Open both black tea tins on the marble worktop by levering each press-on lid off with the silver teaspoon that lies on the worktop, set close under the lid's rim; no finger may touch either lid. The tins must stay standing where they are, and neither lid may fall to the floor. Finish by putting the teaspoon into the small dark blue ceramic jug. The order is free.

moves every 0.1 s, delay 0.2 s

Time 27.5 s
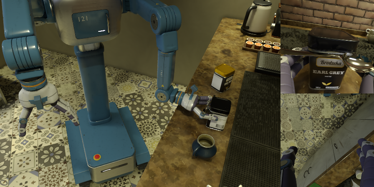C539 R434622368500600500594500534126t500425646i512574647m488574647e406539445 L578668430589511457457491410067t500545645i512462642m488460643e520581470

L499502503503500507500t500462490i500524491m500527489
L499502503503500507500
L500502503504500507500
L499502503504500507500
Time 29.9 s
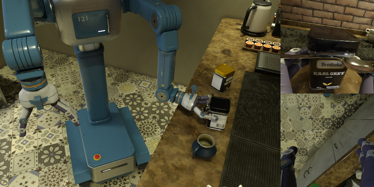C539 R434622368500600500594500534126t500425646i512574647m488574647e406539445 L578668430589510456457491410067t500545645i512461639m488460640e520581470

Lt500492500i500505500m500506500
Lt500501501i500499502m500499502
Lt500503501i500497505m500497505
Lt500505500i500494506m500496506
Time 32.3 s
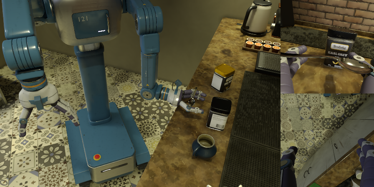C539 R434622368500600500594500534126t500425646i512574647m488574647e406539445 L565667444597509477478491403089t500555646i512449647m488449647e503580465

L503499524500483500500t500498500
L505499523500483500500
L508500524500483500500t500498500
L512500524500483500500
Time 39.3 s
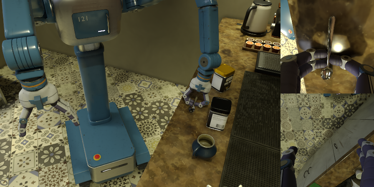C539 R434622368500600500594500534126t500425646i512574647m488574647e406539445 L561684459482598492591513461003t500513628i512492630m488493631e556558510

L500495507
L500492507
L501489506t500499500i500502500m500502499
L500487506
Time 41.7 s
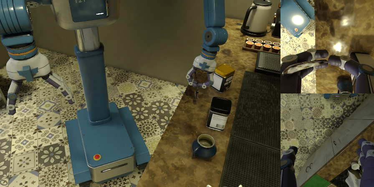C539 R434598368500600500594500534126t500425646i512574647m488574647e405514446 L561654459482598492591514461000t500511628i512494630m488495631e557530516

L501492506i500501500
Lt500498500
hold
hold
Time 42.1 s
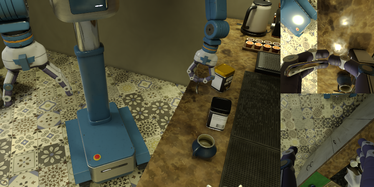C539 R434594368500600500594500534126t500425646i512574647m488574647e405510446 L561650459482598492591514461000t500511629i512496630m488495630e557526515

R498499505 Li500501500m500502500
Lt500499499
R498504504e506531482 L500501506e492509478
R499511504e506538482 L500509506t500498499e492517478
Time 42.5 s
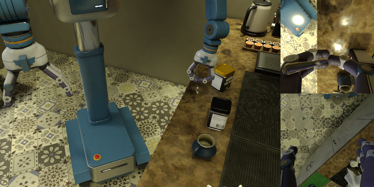C539 R434593368500600500594500534126t500425646i512574647m488574647e405510446 L561650459482598492591514461000t500510629i512497630m488496631e557526515

R499519504e507546482 L500517506i500501500e492524477
R499525503e507550482 L501523506e492529476
R499527503e507550481 L501524506e492530476
R499523503e506548482 L500520506m500502500e492528477
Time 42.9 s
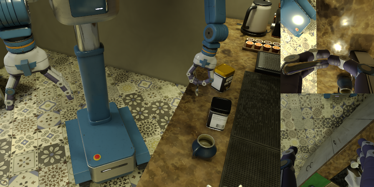C539 R434599368500600500594500534126t500425646i512574647m488574647e406516446 L561656459482598492591514461000t500509629i512497630m488496631e557533514

R499518503e506546483 L500517506e492526479
R498516504e506545484 L500515506e492525480
R499517504e506545484 L500516506e492525480
R499519503e506546483 L500518506e492526480
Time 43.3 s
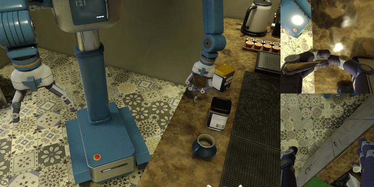C539 R434610368500600500594500534126t500425646i512574647m488574647e406525445 L561666459482598492591514461000t500509629i512497630m488497631e557542513

R499517502e506545484 L500515506e493525482
R499511502e505543485 L500509506e493521485
R499503503
hold
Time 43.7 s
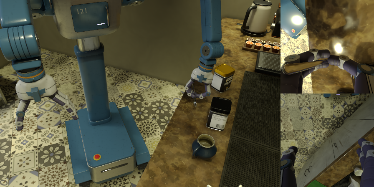C539 R434618368500600500594500534126t500425646i512574647m488574647e406533445 L561674459482598492591514461000t500509629i512497630m488497631e557550514

L500497506
hold
hold
L501501505
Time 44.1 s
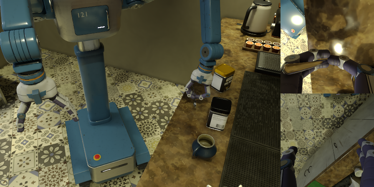C539 R434617368500600500594500534126t500425646i512574647m488574647e406534446 L561674459482598492591514461000t500509629i512497630m488497631e557550514

L501503505501499499500
L500505505501499497500
L500507505502500496500
L501509507503500496500
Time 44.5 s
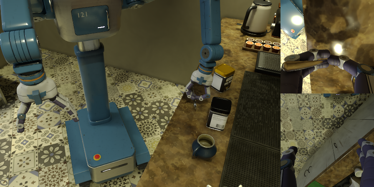C539 R434617368500600500594500534126t500425646i512574647m488574647e406534446 L561675459483598493591513462000t500509629i512497630m488497631e556551512

L502509508502499495500
L502510510503499493500
L502509510503499492500
L501507509503499494500
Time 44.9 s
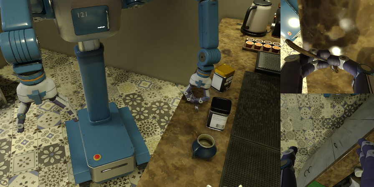C539 R434617368500600500594500534126t500425646i512574647m488574647e406534446 L561680459489599495592508462000t500509628i512497631m488497631e554552507

L500506508503500495500
Lt500499500i500501499m500502498
Lm500500498
L500498506m500500499
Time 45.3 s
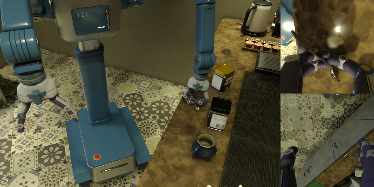C539 R434617368500600500594500534126t500425646i512574647m488574647e406534446 L562684461497600499593503463000t500508628i512497630m488498631e552553503

hold
hold
hold
L500498506i500499500
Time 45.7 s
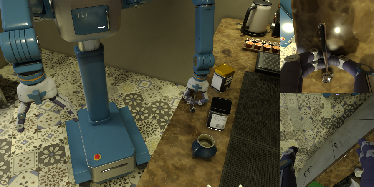C539 R434617368500600500594500534126t500425646i512574647m488574647e406534446 L562684461497600499593502463000t500508628i512497630m488497630e552553503

L501499506t500504500i500495500m500495500
Lt500510502i500487501m500487501
L500499506t500513502i500483501m500483501
L499498506500499499500t500511501
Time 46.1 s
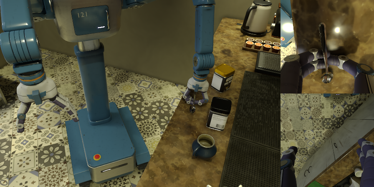C539 R434617368500600500594500534126t500425646i512574647m488574647e406534446 L562684461497600499593502462001t500511629i512493630m488493630e552554503

Lm500492500
Lt500504500
Lt500501500
hold
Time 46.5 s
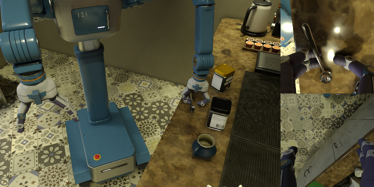C539 R434617368500600500594500534126t500425646i512574647m488574647e406534446 L562684461497600499593502463024t500521630i512480631m488480631e552553503

hold
hold
L501495505t500505500i500495500m500494500
L503492505501500500500t500513503i500483507m500483507
L504491504501500501500t500516510i500484511m500483511
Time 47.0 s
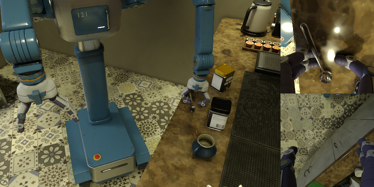C539 R434617368500600500594500534126t500425646i512574647m488574647e406534446 L562684461497600499593502463030t500524630i512477631m488477631e552553503

L503492504t500515511
L503493504501500501500i500491506m500491506
L504494504501500502500t500505504i500495503
L504496504501500502500m500497502
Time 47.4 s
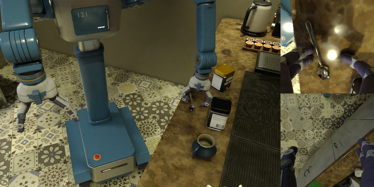C539 R434617368500600500594500534126t500425646i512574647m488574647e406534446 L564681460496600500593504463060t500539640i512462642m488461642e553552505

L504497504501500502500t500501500
L504497504t500499498
L504497503501499501500t500498497
L503497504t500501500
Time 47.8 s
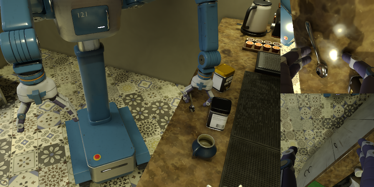C539 R434617368500600500594500534126t500425646i512574647m488574647e406534446 L565680460492600501592507463065t500540641i512458644m488458644e553553505

L503497504501500500500t500503502
L504497504501500500500
L504498503
L503498504t500501501
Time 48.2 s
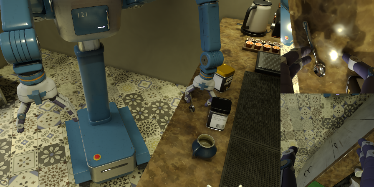C539 R434617368500600500594500534126t500425646i512574647m488574647e406534446 L567680459491600502592509463067t500542642i512458644m488458644e553553505

L502498504
L502498504
hold
hold
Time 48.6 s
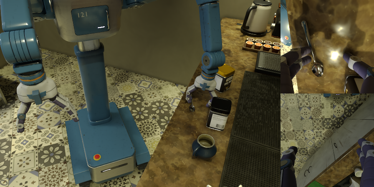C539 R434617368500600500594500534126t500425646i512574647m488574647e406534446 L567680459491600502592509463068t500543642i512458644m488458644e553554505

hold
L500496505t500494495i500512487m500512487
L500494505t500488489
L500492505t500489488i500511489m500511489
L499492505500499500500t500492491i500509496m500509496
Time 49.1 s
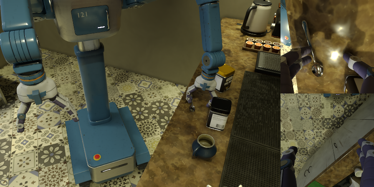C539 R434617368500600500594500534126t500425646i512574647m488574647e406534446 L567679459491600502592509463052t500537638i512468635m488468635e553553505

L498493506499498501500i500506499m500506499
L497494506499497501500t500498498i500505499m500506499
L495496507499496502500t500496500i500504500m500505500
L494498507499495502500t500494501m500503500
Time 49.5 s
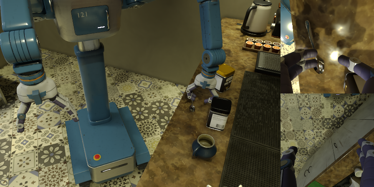C539 R434617368500600500594500534126t500425646i512574647m488574647e406534446 L567677459490600500593509464037t500529629i512475631m488475631e554552507

L493499507498494502500t500494499i500501499m500501499
L493499507498494502500t500489496i500506497m500506497
L493499507498494503500t500499499i500503499m500503499
L494499508498495503500t500494497i500508497m500508497
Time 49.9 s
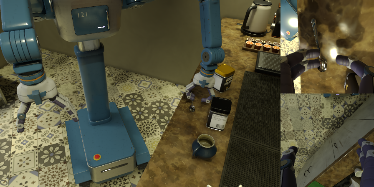C539 R434617368500600500594500534126t500425646i512574647m488574647e406534446 L564677460487599496595512471026t500522628i512479630m488479630e556552510

L493499508498495503500t500503503i500498502m500497502
L493498508499495503500t500502502
L493498508499495502500m500495502
L493498508498495502500
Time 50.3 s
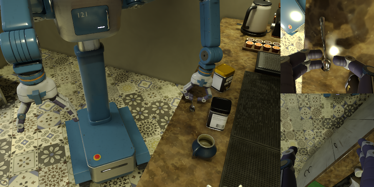C539 R434617368500600500594500534126t500425646i512574647m488574647e406534446 L561678460482598492596516478022t500520629i512481630m488481630e557552513

hold
hold
hold
hold
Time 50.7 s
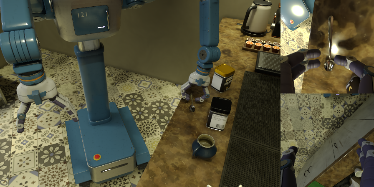C539 R434617368500600500594500534126t500425646i512574647m488574647e406534446 L559678460481598489597517482026t500522629i512479631m488479631e558553515

L499503506
L498508507
L498510507
L499510506
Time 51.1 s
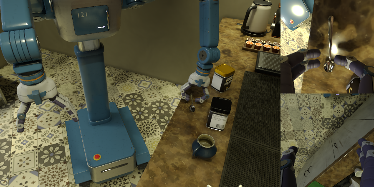C539 R434617368500600500594500534126t500425646i512574647m488574647e406534446 L558681461481597489597517482026t500522629i512479631m488479631e558554513

L500509505
L500506505
L500503506
Lt500502503
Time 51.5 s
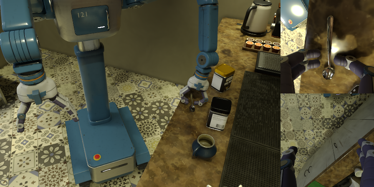C539 R434617368500600500594500534126t500425646i512574647m488574647e406534446 L558684460481598489597516482024t500520627i512479631m488479631e557556510

hold
Lt500503504
Lt500497504i500505500m500505500
Lt500497503
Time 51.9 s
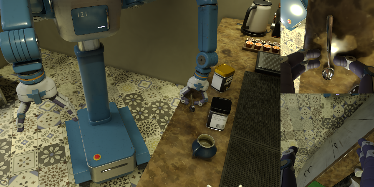C539 R434617368500600500594500534126t500425646i512574647m488574647e406534445 L558684460482598488597516482024t500520627i512479631m488479631e557556510

L499501507i500505500m500505500
Lt500498502i500505500m500505500
Li500505500m500505500
Lt500498502i500505500m500505500
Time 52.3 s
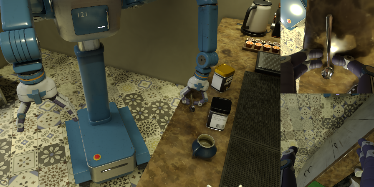C539 R434617368500600500594500534126t500425646i512574647m488574647e406534445 L559684460482598488597516482016t500517628i512485631m488484631e557556510

Lt500503502i500505500m500505500
Li500505500m500505500
Li500505500m500505500
Li500505500m500505500
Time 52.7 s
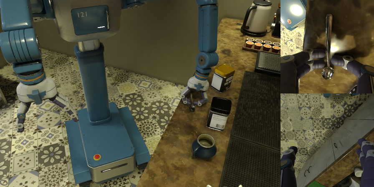C539 R434617368500600500594500534126t500425646i512574647m488574647e406534445 L558684460482598489597516482010t500517627i512490630m488490631e557556510

Lt500501502i500502500m500502500
Lt500498501m500501499
Lt500497501i500501500m500501499
hold
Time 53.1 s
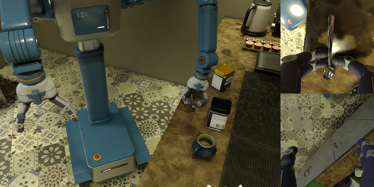C539 R434617368500600500594500534126t500425646i512574647m488574647e406534446 L558684460481598489597516481006t500517627i512493630m488494630e557556510

hold
hold
L500499507
hold
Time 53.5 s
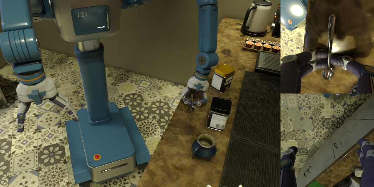C539 R434617368500600500594500534126t500425646i512574647m488574647e406534446 L558684460481598489597516482004t500515627i512493630m488494630e557556510

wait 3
Li500501500
Lt500500499i500501500
Lt500502500i500498500m500498500
Lt500505500i500495500m500495500
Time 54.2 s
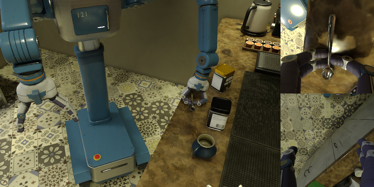C539 R434617368500600500594500534126t500425646i512574647m488574647e406534446 L558684460481598489597517482003t500514627i512493630m488494630e557556510

L500498507
Lt500504501i500496501m500497500
Lt500503502
Lt500503502
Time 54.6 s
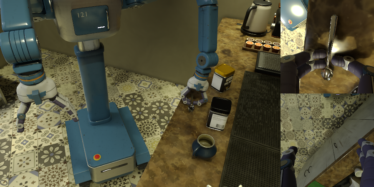C539 R434617368500600500594500534126t500425646i512574647m488574647e406534446 L558685460481598489597517482010t500517626i512490630m488490630e557556510

L501497506500499498500
L501495506500499496500t500503502
L501495506500499496500t500503502
Lt500501501i500497500m500497500
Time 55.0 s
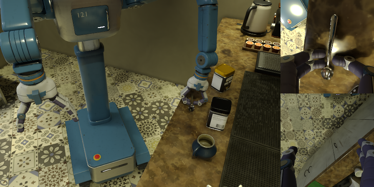C539 R434617368500600500594500534126t500425646i512574647m488574647e406534446 L558684460484598488597514482013t500520628i512489630m488490630e557555510

L500496506t500496501m500496501
Li500497501
Li500498501
Lm500498500
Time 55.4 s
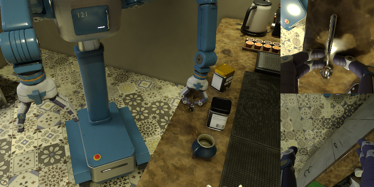C539 R434617368500600500594500534126t500425646i512574647m488574647e406534446 L559684460485598488598513482014t500518629i512487630m488487631e557555510

Li500499500
Lt500495501i500505500m500505500
Lm500505500
Lt500495500i500505500m500505500
Lt500496500i500505500m500505500
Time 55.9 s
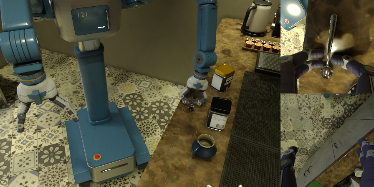C539 R434617368500600500594500534126t500425646i512574647m488574647e406534446 L558684460485598488598513482007t500513630i512489631m488488631e557555510

Lt500496500i500505500m500505500
Lt500501499i500501499m500501499
Lt500500498i500501498m500501498
Lt500499498
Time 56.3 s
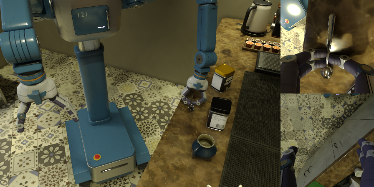C539 R434617368500600500594500534126t500425646i512574647m488574647e406534446 L558684460485598488598513482002t500511630i512492631m488491631e557555510

Lt500497498i500502499m500502499
Lt500497499i500502500
hold
hold
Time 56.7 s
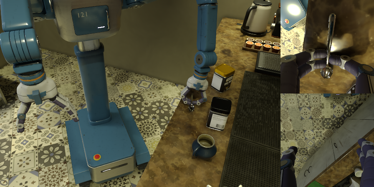C539 R434617368500600500594500534126t500425646i512574647m488574647e406534446 L559684460485598488598513482003t500511629i512492630m488491630e557555510

hold
L500494506
L500491507
L499488507
L499487507
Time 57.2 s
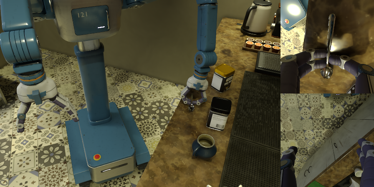C539 R434617368500600500594500534126t500425646i512574647m488574647e406534446 L559683460485598488598513482002t500511629i512492631m488491630e557554511

L500486507
L500484507501500499500
L500481507
L499481507
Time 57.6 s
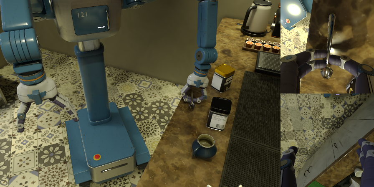C539 R434617368500600500594500534126t500425646i512574647m488574647e406534446 L558678460485598488598512482002t500511629i512492631m488491630e558551515

L500486508
hold
hold
hold
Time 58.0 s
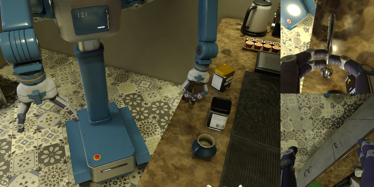C539 R434617368500600500594500534126t500425646i512574647m488574647e406534445 L558673460486598488598512482002t500511629i512492631m488491630e558549518

L499497507
R498494503e506521484 L499493507e492499480
R498487503e506514484 L499486507e493491480
R499479503e506507484 L500478507e493484481
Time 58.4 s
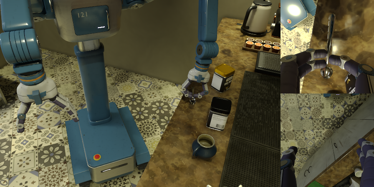C539 R434617368500600500594500534126t500425646i512574647m488574647e405533446 L558673460486598489598512482002t500511629i512492631m488491630e558549518

R499474503e506504484 L500472508e493479483
R499473503e506503484 L499471508e493479483
R499474503e506503484 L499472508e493479481
R499478504e506504483 L500475508e493481479
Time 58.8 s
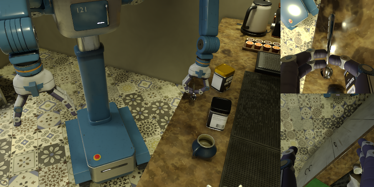C539 R434608368500600500594500534126t500425646i512574647m488574647e405524446 L558664460486598488598512482002t500511629i512492631m488491630e558539520

R499480504e506505483 L500477508e492482478
R499479503e506505482 L500477507e492481478
R499480503e506506482 L500478508e492482477
R498484504e507507481 L500481508e492483474
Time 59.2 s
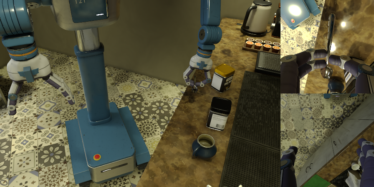C539 R434598368500600500594500534126t500425646i512574647m488574647e405515446 L558654460485598489598512482002t500511629i512492631m488491630e558530520

R498492504e507514481 L500489508e492491474
L500495508
hold
hold
